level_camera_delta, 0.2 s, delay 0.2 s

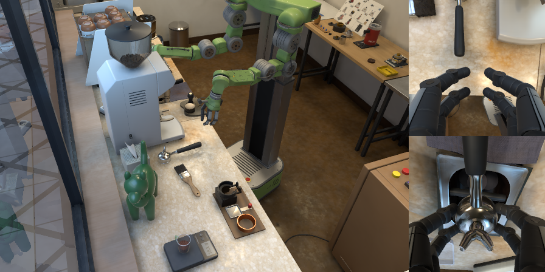R -291 1261 1890, -16 98 -9, 50 0 -86, 54, tips 19 -36 146, 18 35 146, -18 34 146, -18 -35 146. L 39 1174 1469, -25 96 -9, -35 0 94, 21, tips 18 19 146, 18 -18 147, -18 -18 147, -18 18 147. Base. Camera 1321, 1 66 75, 100 -2 0

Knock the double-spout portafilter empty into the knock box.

R498448499498500506485t499532489i500455481m500455481r500545482 L498501500500500500500t500500500i500499500m500499500r500501500 B500500500
